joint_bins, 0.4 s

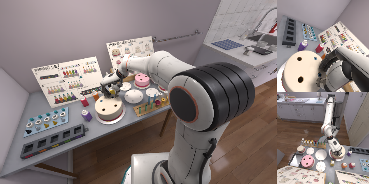R joints -21 8 108 28 53 -89, 521 311 922, 0 2 -100, 31 95 2, 33, tips 21 40 177, 33 94 178, 9 94 178, -14 57 88, -31 56 81. Torso joints 392. Base. Camera 22 154 1459, 70 -3 -72, -5 -100 0

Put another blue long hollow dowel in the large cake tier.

139 120 130 123 141 119 62 128 128 128 128 128 128 128 128 128 128 129 130 128 128 130 128 128 128 128
